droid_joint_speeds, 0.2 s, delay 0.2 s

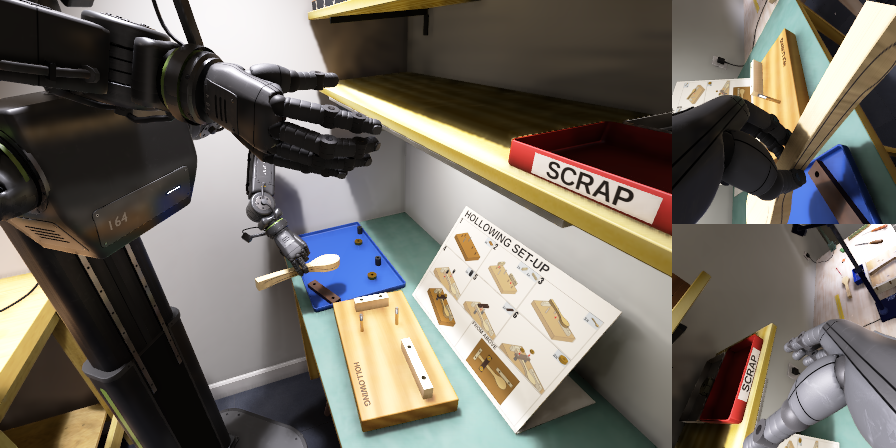R joints 142 40 -120 134 -134 69 22, 515 -79 646, 74 65 -16, 59 -75 -30, 81, tips 13 -10 103, 18 89 104, 3 90 105, -11 90 102, -24 88 86. L joints -46 79 -32 131 -46 -41 73, 218 295 134, 22 25 -94, -80 61 -3, 15, tips 13 -24 104, 21 -51 106, 6 -51 106, -8 -35 47, -19 -35 43. Torso joints 921. Base. Camera 619 -371 703, -34 80 -49, 93 35 -8

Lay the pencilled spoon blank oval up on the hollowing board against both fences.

[0.00, 0.00, 0.00, 0.00, 0.00, 0.00, 0.00, 0.00, 0.000, 0.000, 0.000, 0.000, 0.000, 0.000, 0.000, 0.000, 0.000, 0.000, 0.000, 0.000, 0.000, 0.000, 0.000, 0.76, -0.07, -0.43, -0.02, 0.86, 0.47, -1.24, 1.00, 0.000, 0.000, 0.000, 0.000, 0.000, 0.000, 0.000, 0.000, 0.000, 0.000, 0.000, 0.000, 0.000, 0.000, 0.000, 0.000, 0.000, 0.000, 0.00]
